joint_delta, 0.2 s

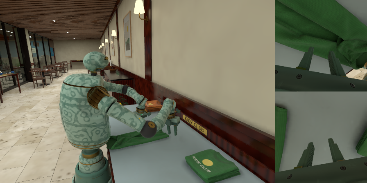R joints 58 32 -49 90 94 -126 52, 547 -233 111, 12 -5 -99, 52 -85 11, 37. L joints 82 10 -95 97 116 -110 49, 382 3 97, -12 9 -99, -95 -28 9, 38. Torso joints 324. Base. Camera -28 -1114 659, 34 91 -23, 94 -35 -3

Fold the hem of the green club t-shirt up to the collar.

R507466492475496501423500 L481515529466476487430500 B500500500
